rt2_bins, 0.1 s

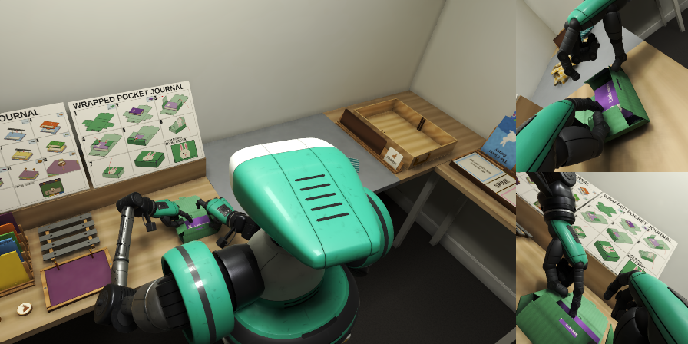R 473 -1 68, 55 20 -81, 77 26 58, 40, tips 14 10 117, 15 86 118, 6 44 74, -10 41 66, -21 39 60. L 513 101 19, 2 -12 -99, -12 99 -12, 0, tips 33 -78 94, 29 -111 121, 5 -40 64, -10 -38 59, -22 -38 54. Base. Camera -315 336 1066, 61 -42 -67, -49 -87 10

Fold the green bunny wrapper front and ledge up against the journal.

0 132 128 125 128 128 128 148 128 128 128 128 128 128 128 128 128 128 128 128 128 128 128 128 128 128 128 128 128 255 128 128 128 128 129 128 128 128 128 128 128 128 128 128 128 128 128 128
